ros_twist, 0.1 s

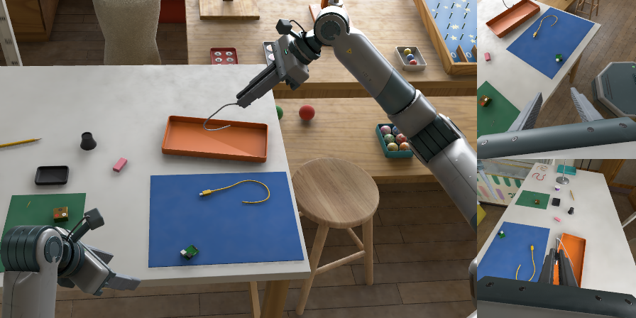R 794 -228 202, 37 56 -74, 83 -55 0, 10. L 636 208 94, 8 -53 -84, -99 -15 0, 70. Camera 79 441 1015, 51 -47 -72, -64 -77 6

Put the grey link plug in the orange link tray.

right_twist: {linear: {x: 0.023, y: 0.005, z: -0.149}, angular: {x: 0.00, y: 0.00, z: 0.00}}
right_gripper: {position: 0.000}
left_twist: {linear: {x: 0.000, y: 0.000, z: 0.000}, angular: {x: 0.00, y: 0.00, z: 0.00}}
left_gripper: {position: 0.070}
